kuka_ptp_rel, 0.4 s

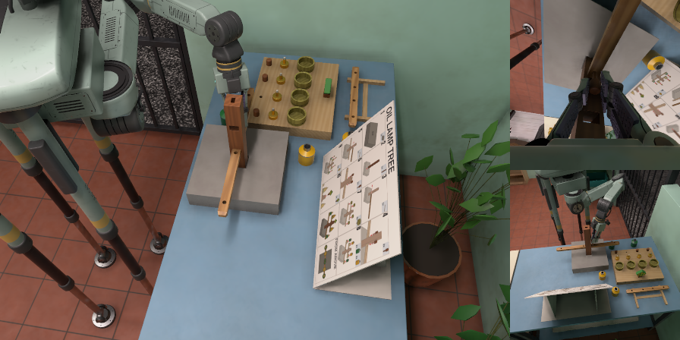R joints -89 104 70 137 55 78 -143, 520 8 194, 2 -31 -95, 100 4 1, 19. Torso joints 618. Base. Camera 454 -759 1033, 8 57 -82, 98 -18 -4

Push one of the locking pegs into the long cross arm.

PTP_REL {A1 0.06, A2 -0.88, A3 3.88, A4 1.54, A5 3.47, A6 -2.34, A7 -0.06}
GRIP(16.4)
